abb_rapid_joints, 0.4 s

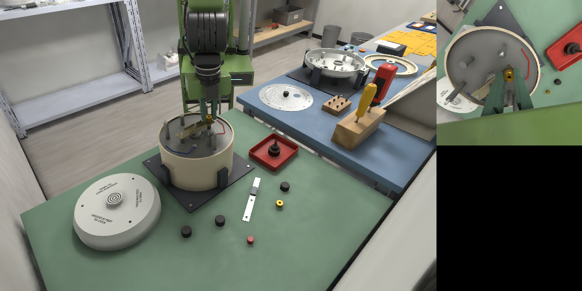R joints 1 28 116 0 37 166, 734 -7 151, 0 0 -100, -23 97 0, 18. Torso joints 568. Base. Camera 1347 -14 585, -75 4 -66, 5 100 0
MoveAbsJ [0.6,27.6,115.5,-0.1,36.9,166.5], vmax, fine, tool0;
g_MoveTo 18.4;
Set_torso [568.3];
Set_base [0.0,0.0,0.0];

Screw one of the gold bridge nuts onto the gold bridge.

MoveAbsJ [0.6,27.6,115.5,-0.1,36.9,147.1], vmax, fine, tool0;
g_MoveTo 33.4;
Set_base [0.1,-0.1,0.0];
